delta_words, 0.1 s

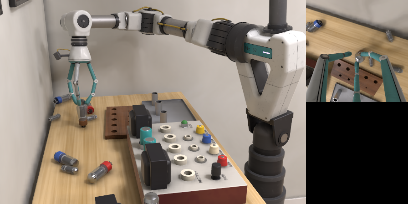R -271 461 1280, -1 98 -18, 4 18 98, 33, tips 0 -27 199, 19 10 202, -18 10 202. Base. Camera 570, 0 34 94, 100 1 0

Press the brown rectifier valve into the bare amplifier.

R down 1 open 5t500497500i502501500m498501500 B500500500
